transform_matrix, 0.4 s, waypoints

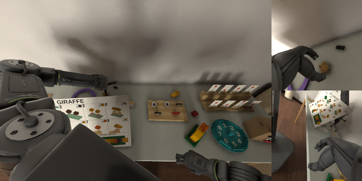R 264 -121 847, -1 0 -100, 7 100 0, 47, tips 13 9 104, 20 68 105, 5 69 105, -9 34 55, -18 32 50. L 417 483 816, 0 0 -100, -45 -89 0, 53, tips 13 -6 104, 20 -72 105, 6 -72 105, -8 -34 55, -18 -32 50. Base. Head 31 50. Camera 118 41 1405, 55 33 -77, 52 -86 0
right matrix: -0.997 0.075 -0.006 0.264 0.075 0.997 0.003 -0.121 0.006 0.003 -1.000 0.847; gripper: 0.047; thumb: 0.013 0.009 0.104; index: 0.020 0.068 0.105; middle: 0.005 0.069 0.105; ring: -0.009 0.034 0.055; little: -0.018 0.032 0.050
left matrix: 0.894 -0.449 0.000 0.417 -0.449 -0.894 0.001 0.483 0.000 -0.001 -1.000 0.816; gripper: 0.053; thumb: 0.013 -0.006 0.104; index: 0.020 -0.072 0.105; middle: 0.006 -0.072 0.105; ring: -0.008 -0.034 0.055; little: -0.018 -0.032 0.050
base: 0.000 0.000 0.000
head: 0.541 0.878

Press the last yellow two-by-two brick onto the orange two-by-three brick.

right matrix: -0.997 0.074 -0.007 0.264 0.074 0.997 0.003 -0.121 0.007 0.003 -1.000 0.846
left matrix: 0.901 -0.433 -0.001 0.415 -0.433 -0.901 0.000 0.486 -0.001 0.000 -1.000 0.811; gripper: 0.054; middle: 0.006 -0.073 0.105; little: -0.018 -0.033 0.049
